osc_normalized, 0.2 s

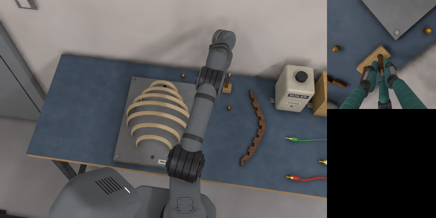R 744 -71 80, 8 -1 -100, 0 100 -1, 15. Base. Camera -141 31 1400, 46 7 -88, 15 -99 0

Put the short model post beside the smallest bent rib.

[-0.009, 0.019, 0.180, 0.003, 0.007, 0.013, 1.00, 0.000, 0.000, 0.000]
